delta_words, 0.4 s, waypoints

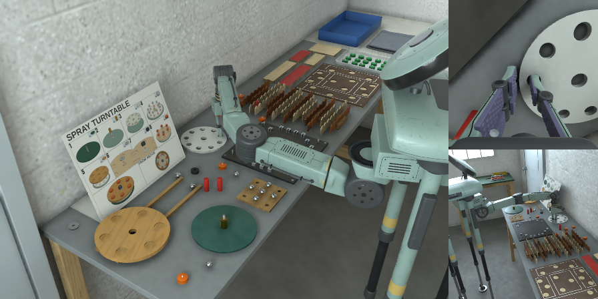R -8 969 1546, 1 100 0, -96 0 -27, 19. Base. Camera 992, 0 56 83, 100 1 0

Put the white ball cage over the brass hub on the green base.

R down 2 ccw 1 close 19 B500500500
